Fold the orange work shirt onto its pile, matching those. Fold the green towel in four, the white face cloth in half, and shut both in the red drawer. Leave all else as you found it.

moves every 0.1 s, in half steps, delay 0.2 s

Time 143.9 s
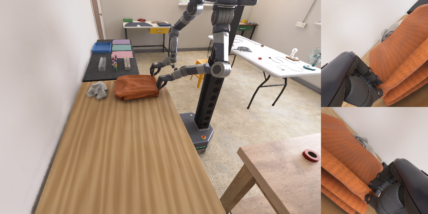C539 R490659563453588492419454464002t518532623i523550626m504549626r488547622l472549609e538587645 L504659508456588483588546509000t514468624i521453625m502454625r487452622l472451609e598597463

R504512502 L503510500
R506512501 L503514500
R504512502 L504512499
R503508500 L503508500
L503504500
hold
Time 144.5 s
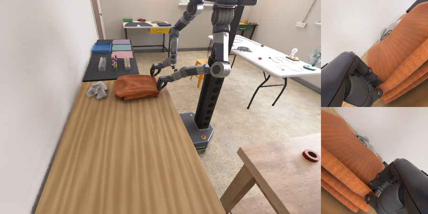C539 R490662563453588492419454464002t518532623i523550626m504549626r488547622l472549609e538588644 L505661508456588483588546509000t514468624i521453625m502454625r487452622l472451609e598598464

hold
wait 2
R503502500500500497500t500526490i497483492m501492495r500501500l500502500 L504500499502500499500t504472489i498514493m502506496r500499500l500499500
R506502501501500494500t499514496i498496498m500503498r499508500l499507501 L504500499502500496500t502485495i500498500m501496499r500491501l498492501
R507502503503500490500t497497500i499513500m500517499r499518500l498519501 L507502500503500490500t501502500i500483502m501481501r499482501l498481501
R511500505504500485500t498489501i501519501m500520500r499523501l500519500 L511500502504500485500t500511501i500479501m501478501r500482500l500480500
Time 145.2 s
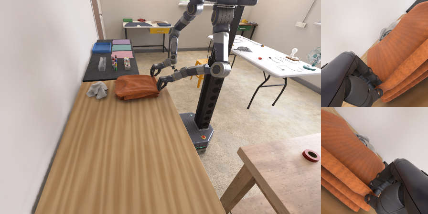C539 R490662563454588492419454464002t518532623i522551626m504549626r488548622l472549609e538588644 L505662508456588483589546509000t514468624i521453625m502454625r487452622l472451609e598598464

R515496504506500481500t498486501i500520499m500518499r501515500l501516499 L517496503506500481500t500515502i499480500m502481500r501488499
R521494505507500478500m500510500r501509499l502508499 L522494504505500479500i499487499m501489500r501491499l501492499
R528496505507500478500t500496500i500504499m500504500l501505500 L526496506504500478500t500503500i500495499m500496500l501495500
R532496507505500479500t500500501i500499499 L530496508507500478500r500496500l501497500
R533494506505500479500t500501500i500498500m500499500 L533494509507500478500i500501500
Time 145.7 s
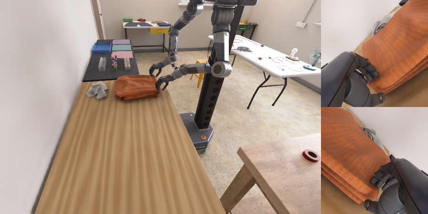C539 R495662565469595497412470462037t515521624i521574625m504572625r488571622l472572609e536585647 L510662509471595487595530510036t515479625i521427626m504428625r488430622l471428609e599596461

R532492507506500481500t500501500 L535492507505500482500
R529486506504500485500 L529486506504500485500
R523478506502500486500 L522478504504500485500
R514460502504500488500 L512460504504500488500
R503444500503500490500e474470508 L503444500501500492500e502498496
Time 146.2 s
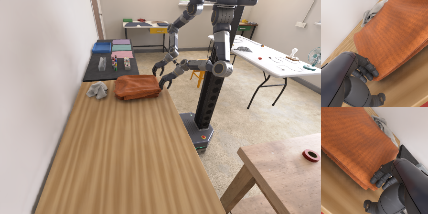C539 R504660567486599501409487461035t515522624i521572625m504572625r488573621l472574610e534581649 L518660511489599492599512512036t515478624i521428625m504428626r487428622l472426609e598594458

R493432497e472466510 L493432497
R485426496 L485426496
R482434495 L482434495
R482450495 L482450495
R488472496 L489472498500500500500
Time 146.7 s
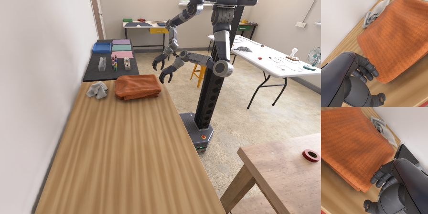C539 R503645566491600502408493461035t515522624i521572625m504572625r488573621l472574610e529574652 L517645511494600493599507512036t515478624i521428625m504428626r487428622l472426609e598593457

hold
hold
hold
B502502500
B510507500
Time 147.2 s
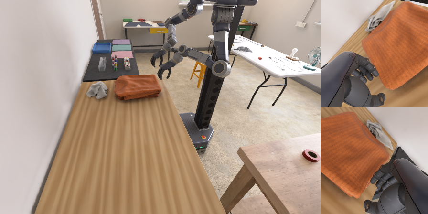C539 R500638566491600503408493461035t515522624i521572625m504572625r488573621l472574610e527572652 L515638510494600493599507512036t515478624i521428625m504428626r487428622l472426609e597594458

B520515501
B530523501
B538530501
B545535501
B549538502
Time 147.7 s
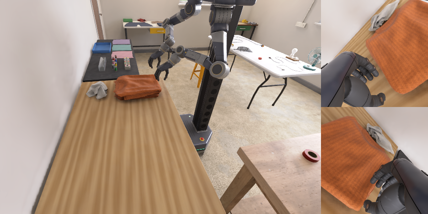C539 R493638557491600502408493461035t515522624i521572625m504572625r488573621l472574610e521572644 L508638502494600492599507512036t515478624i521428625m504428626r488428622l472426609e591594451

B550538502
B548537501
B545534501
B539530501
B532525501
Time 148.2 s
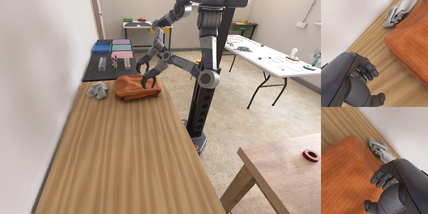C539 R468639527492600503408493461035t515522624i521572625m504572625r488573621l472574610e495572614 L484638472494600493599507512036t515478624i521428625m504428626r487428622l472426609e566594421

B523518501
B513510501
hold
hold
R505498507
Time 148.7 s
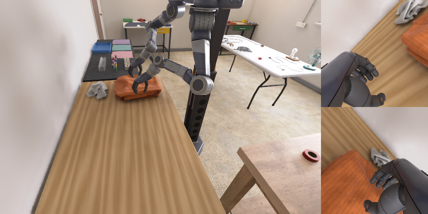C539 R460639515492600503408493460035t515522624i521572625m504572625r488573621l472574610e487572603 L475638460494600493599506513036t515478624i521428625m504428626r487428622l472426609e558594410

hold
hold
hold
hold
hold
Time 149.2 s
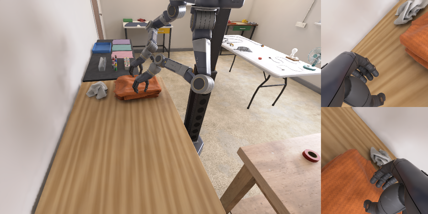C539 R460639517492600502408493460035t515522624i521572625m504572625r488573621l472574610e487572603 L475638462494600493599507513036t515478624i521428625m504428626r487428622l472426609e558594410

hold
hold
hold
hold
R502498499e497506500 Le498510501
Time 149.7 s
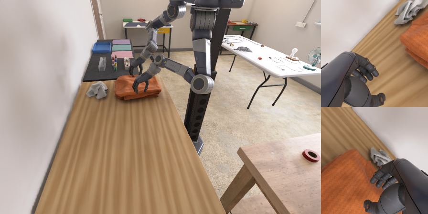C539 R460638517491600502408493460035t515522624i521572625m504572625r488573621l472574610e486572603 L476638462494600493599507513036t515478624i521428625m504428626r487428622l472426609e558594410

Re496510501 L503498500e498518501
Re495512503 Le497524502
Re495514503 Le498526504
Re494516502 Le496530505
R500498500e492518503 Le495536506
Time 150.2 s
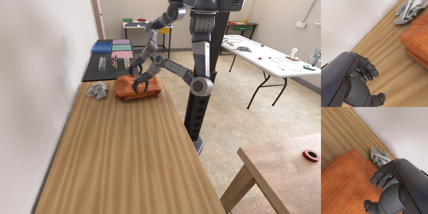C539 R460638517491600502408493460035t515522624i521572625m504572625r488573621l472574610e486573604 L476638462494600493599507513036t515478624i521428625m504428626r487428622l472426609e558597410

Re492522503 Le493540507
Re492524503 Le492544510
Re492524503 Le491548511
R503498500e491526501 Le489552515
Re491528501 L502498499e487554516
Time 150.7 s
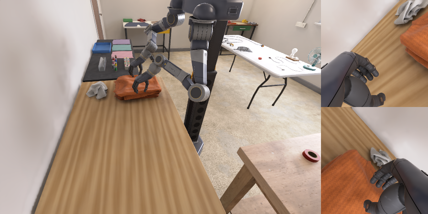C539 R460638517491600502408493460035t515522624i521572625m504572625r488573621l472574610e484580605 L475638462494600493599507513036t515478624i521428625m504428626r487428622l472426609e556610412

Re490528500 Le485554520
Re490526500 Le483554522
Re490526500 Le481554521
Re489528498 Le477554523
Re489526498 Le473552521
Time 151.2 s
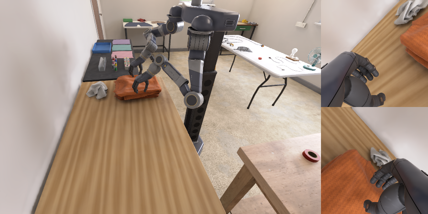C539 R460638517491600502408493460035t515522624i521572625m504572625r488573621l472574610e482586605 L475638462494600493599507513036t515478624i521428625m504428626r487428622l472426609e554622416

Re489526498 Le468548517
Re490524497 Le465540510
Re490522497 L503500500e465530503
Re490518497 Le466524497
Re493516497 Le469520497
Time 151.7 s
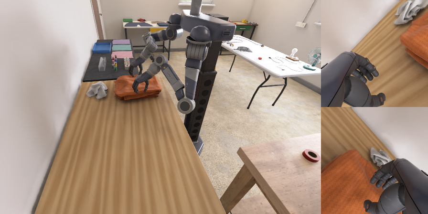C539 R460638517491600502408493460035t515522624i521572625m504572625r488573621l472574610e479595604 L475638462494600493599507513036t515478624i521428625m504428626r487428622l472426609e544637421

R503502500e493514497 Le473514497
Re496510498 Le479510495
L502502499
Re496504498 Le490504497
L503500500
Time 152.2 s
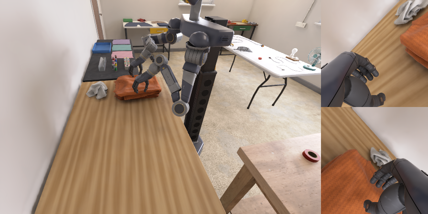C539 R460638517491600502408493460035t515522624i521572625m504572625r488573621l472574610e477598604 L475638462494600493599507513036t515478624i521428625m504428626r488428622l472426609e538640420

hold
hold
hold
R497500510498494501500t500505500i500495500m500495500r500496500l500496500 L497502500501506502500t500495500i500505500m500506500r500505500l500505500
R490500524498488501500t500508500i500491500m500492500r500491500l500492500 L491502501502514503500t500491500i500509500m500509500r500508500l500508500
R483500541497480502500t500508498i500496499m500498499r500494500l500494500 L485502503502522503500t500492498i500504499m500503499r500506500l500506500
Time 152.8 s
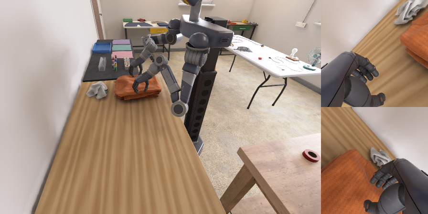C539 R460638517491600502408493460035t515522624i521572625m504572625r488573621l472574610e477598604 L475638462494600493599507513036t515478624i521428625m504428626r487428622l472426609e537640420

R476500553494474502500t500502500i500497500m500498500r500498500l500498499 L481504504503528505500t500498500i500502500m500503500
R473500556494472502500t500502500i500496500m500495500r500496500l500495499e598452577 L480506502503530505500t500497500i500504500m500505500r500504500l500504500
R473500556494472502500i500497501m500496501l500496500 L480506502503532505500t500499501i500503501m500505500
R474502553494470502500t500503500i500496500m500496500r500496500 L480506502505532507500t500497500i500504500
R476502549492470503500t500503499i500497499 L480508502506532505500t500493498i500504499m500503499
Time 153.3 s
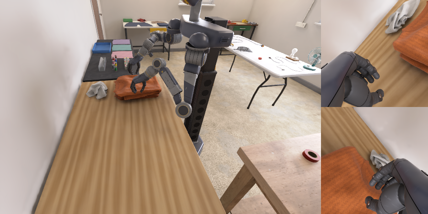C539 R454639529490599497419490442019t515529624i521563625m504564625r488564621l472565609e501587625 L470639463489599498599510489018t515470624i521436625m504437626r487437622l472435610e544640417

R476500546493472505500t501515496i500491497m500495498 L481508501505530504500t501482494i500510497m500506498
R475500544495474503500t500501500i500498500m500499500e529448509 L483508500503528505500t500498500i500502500m500501500
R474500543495474503500t501508498i500495499m500497499e527504508 L484508502505530507500t501494498i500504499m500502499
R476502542494472502500t499494503i500504502m500502501e530548508 L485508503505532507500t499509503i500495501m500497501
R479502539492470503500t499495502i500504501e523568501 L485508503503530505500t499507502i500496501
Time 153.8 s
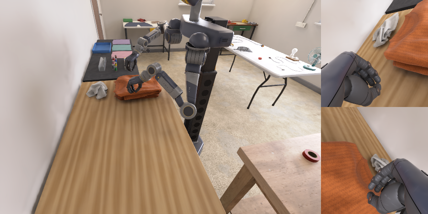C539 R446639543490599489437485424006t516538622i521557624m504560625r488562621l472564609e514575630 L464642464486599505591515461002t516460622i521443624m504442624r488438622l472436609e548639414

R480500538493470505500t499494502 L485510503503530505500
R481502535495470503500 L487510502505532507500
R481504533494470502500 L488510501506532505500e493484480
R479504532494468502500 L488512504505532504500
R476506536494468502500 L487516506505532504500
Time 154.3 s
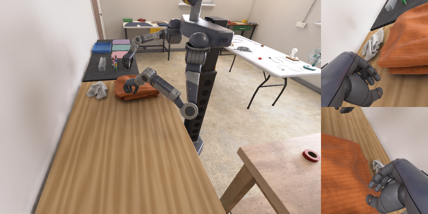C539 R440640553491598480460478411013t515533624i521561625m504561625r488562621l472564609e517591629 L460644465483598514574522437012t515467624i521439625m504440625r488438622l472436609e547635409

R472514540494470502500 L485520506506532505500
R471522542494470502500e452518480 L483522507508530504500
R471528542491468501500e442510477 L485524506508530504500
R470534541491468501500e435512470 L487528506508532504500
R471540535493468500500 L487530506508532504500
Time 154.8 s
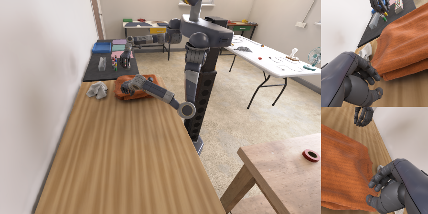C539 R433643562497596472485472405013t515533625i521561625m504561625r488562621l472564609e509597625 L455649467485596523554528421013t515467624i521439625m504440625r488438622l472436609e542633407

R474544528493470500500 L489530508506530505500
R481540521496474501500 L492526506506526505500
R487534516496478501500 L496522505505522504500
R492524510498484501500 L500516503504516502500
R495516503498490501500 L502510503504510502500
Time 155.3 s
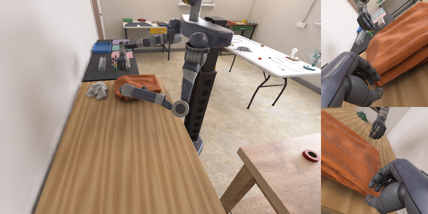C539 R426655571506593464514464408013t515533625i521561625m504561625r488562621l472564609e488601612 L452657470490593534527536411013t515467624i521439625m504440625r488438622l472436609e533632409

R498506501 L503504500
L503502500500502500500
hold
hold
hold
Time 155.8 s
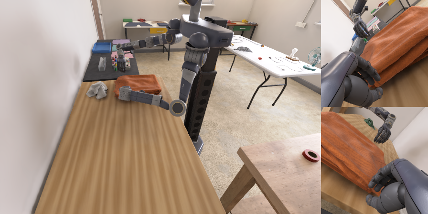C539 R424658572508593463520462410013t515533625i521561625m504561625r488562621l472564609e484602609 L451659470492593537521538410013t515467624i521439625m504440625r488438622l472436609e532632409

hold
L502498496
R503498498
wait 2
R509514499 L502514499
R513528501 L503530500
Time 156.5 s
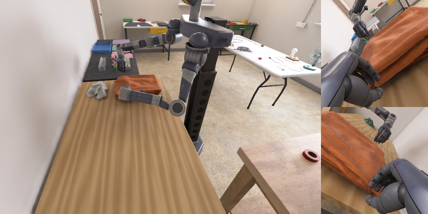C539 R424658572508593463520462410013t515533625i521561625m504561625r488562621l472564609e484602609 L451659470492593537521537410013t515467624i521439625m504440625r488438622l472436609e531631409

R510536500 L504538502e502506506
R505536497 L502538503
R504534492 L500532507
R505526489 L498526514
R507516483e497504495 L497516520
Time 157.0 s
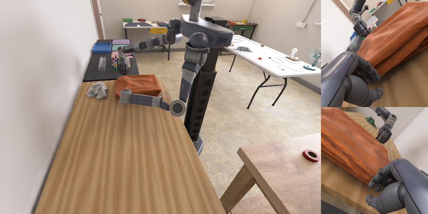C539 R426666572508593463520462410013t515533625i521561625m504561625r488562621l472564609e484606607 L451668471492593537521537410013t515467624i521439625m504440625r488438622l472436609e532633411

R508508477 L497506524
R507500475 L496498525
R509496474 L496494525
R509494474 L496490522
R507492475 L498488521
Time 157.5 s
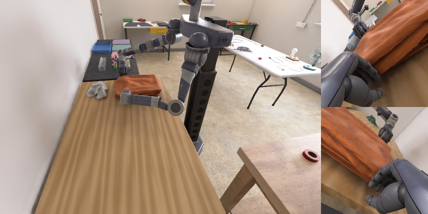C539 R427670567508593463520462410013t515533625i521561625m504561625r488562621l472564609e486608607 L450670477492593536521537410013t515467624i521439625m504440625r488438622l472436609e530634414

R507490478 L499488520
R508490480 L498488518
R506490484 L498488514
R505492487 L499488513
R505494489 L500492510m500498501
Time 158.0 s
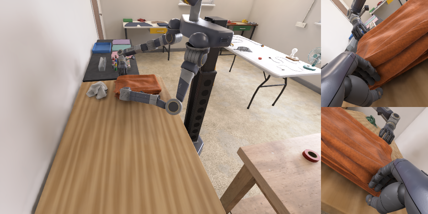C539 R429668561508593463520463409013t515533625i521561625m504561625r488562621l472564609e488608609 L449668482492593536521537410012t515467624i521439625m504441625r488438622l472436609e527633415

R504496492 L500496507m500497501
hold
Ri500503501
Li501497501m500497502
Ri500504501 Lm500496502
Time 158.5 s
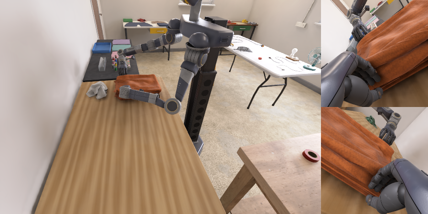C539 R429667560508593463520462410012t515533625i521558625m504561625r488562621l472564609e488608609 L448666484492593536521537410011t515467624i521441625m504440625r488438622l472436609e526633415

R502498499 L504502499
R500498510i501505501e492492499 L506504491i500496501e503498493
R496498522e488488496 L508506480e506498491
R493500539 L511506463e515500490
R492496547i500499500 L515502448i500501500e520500486
R494480541506504501500i499498500 L516488447494498499500m500502499
R500462527511506502500 L517474454489498498500
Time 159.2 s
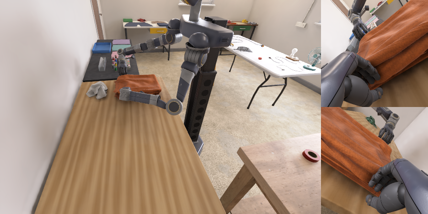C539 R428667566508593463520462410014t515533625i522563626m504561625r488562621l472564609e487607609 L449667478492593537521537410015t515467624i521437626m504437626r488438622l472436609e528633413

R504446517511508502500 L515464465488498496500i500501499
R507438510511508502500 L513456474488496496500
R506436505508506501500e520464528 L514452475489496498500
R508438504508508501500e518462526 L515448472490496497500
R511444502510514500500e530468528 L517450469489492495500
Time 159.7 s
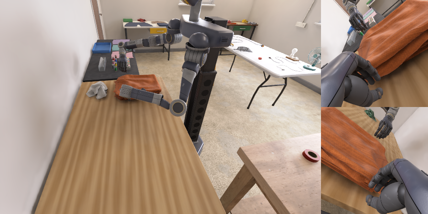C539 R427653572504596472515471405013t515533625i521561626m504561625r488562621l472564609e492599616 L453657467493596526524527407013t515467624i521439625m504439625r488438622l472436609e532629406

R516450498512522499500e539470531 L519452467487486495500
R523456498512526499500 L522454465485482493500
R528460498510526500500 L522454462485480493500e513468469
R530462498509526499500 L522454462487482495500e513468469
R532466497509524499500 L524456461488484494500e510470473
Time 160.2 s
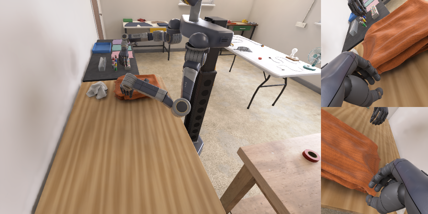C539 R431641573501598481498481402013t515533625i521561626m504561625r488562621l472564609e500592623 L458646459495599515536516408013t515467624i521439625m504439625r488438622l472436609e534624400

R534468496509522499500 L523458459489484495500e513472476
R533470494507520500500 L522458462489484495500
R531474495506518501500 L521464468492488496500
R525480497506514501500 L518472473493490497500
R518486497504510499500 L512480482495494496500
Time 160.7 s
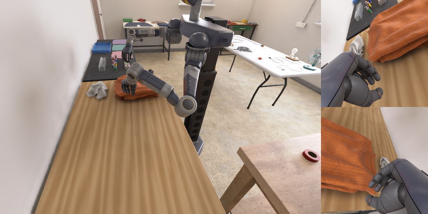C539 R439633572498599489477489403013t515533625i521561626m504561625r488562621l472564609e514584629 L464634448498600503550504414013t515467624i521439625m504439625r488438622l472436609e538616393

R510492498 L506486488496496498500
R506496498500502500500 L504494495
L503498498
hold
hold
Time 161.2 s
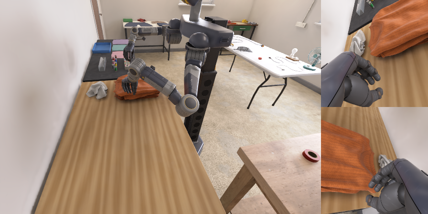C539 R442630572497600491470491405013t515533625i521561626m504561625r488562621l472564609e519581631 L466630444500600500554500416013t515467624i521439625m504439625r488438622l472436609e539613390

B500501500
B500506500
B501516500
B502528500
B502539500
B502548500
